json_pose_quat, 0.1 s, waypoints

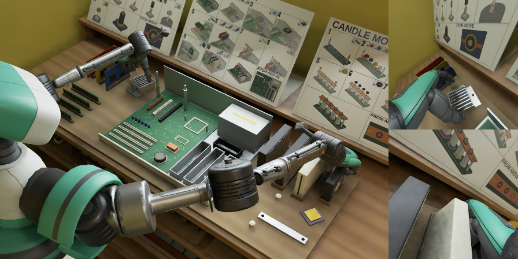R 638 -604 18, 0 0 -100, 90 -43 0, 14, tips 17 26 107, 17 68 108, 6 44 74, -10 40 66, -22 39 59. L 726 110 82, 19 -9 -98, -41 -91 0, 79, tips 15 0 124, 24 -94 125, 6 -94 125, -10 -40 66, -22 -39 59. Base. Camera -352 -671 1026, 65 35 -68, 47 -88 0
{"right": {"position": [0.638, -0.604, 0.018], "rotation": [0.001, 0.845, 0.534, 0.000], "gripper": 0.014, "thumb": [0.017, 0.026, 0.107], "index": [0.017, 0.068, 0.108], "middle": [0.006, 0.044, 0.074], "ring": [-0.010, 0.040, 0.066], "little": [-0.022, 0.039, 0.059]}, "left": {"position": [0.726, 0.110, 0.082], "rotation": [0.024, 0.972, -0.211, 0.103], "gripper": 0.079, "thumb": [0.015, 0.000, 0.124], "index": [0.024, -0.094, 0.125], "middle": [0.006, -0.094, 0.125], "ring": [-0.010, -0.040, 0.066], "little": [-0.022, -0.039, 0.059]}, "base": [0.000, 0.000, 0.000]}

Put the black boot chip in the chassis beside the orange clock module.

{"right": {"position": [0.638, -0.605, 0.016], "rotation": [0.002, 0.845, 0.535, 0.000], "gripper": 0.013, "thumb": [0.017, 0.027, 0.106], "index": [0.017, 0.067, 0.107], "ring": [-0.010, 0.041, 0.065], "little": [-0.021, 0.039, 0.059]}, "left": {"position": [0.726, 0.110, 0.083], "rotation": [0.024, 0.972, -0.212, 0.101], "index": [0.023, -0.093, 0.125], "little": [-0.021, -0.039, 0.059]}}
